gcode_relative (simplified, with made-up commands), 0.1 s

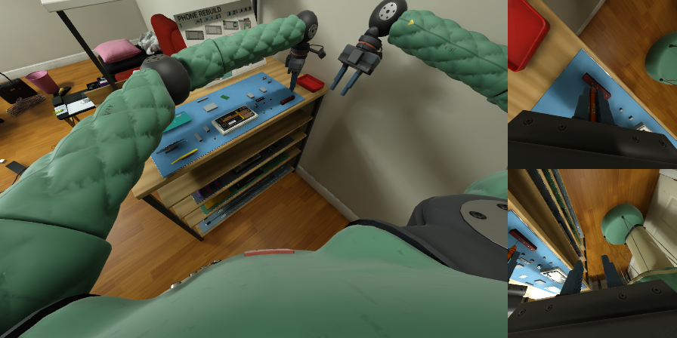R 614 -455 157, -20 46 -86, -91 -41 0, 34. L 798 -367 79, 0 1 -100, -81 58 1, 12. Base. Camera 131 -25 506, 54 -13 -83, -24 -97 0

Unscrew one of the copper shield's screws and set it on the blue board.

T2 G91 G1 X-0.9 Y1.2 Z0.0 A-0.1 B-0.5 C0.0 S0.2
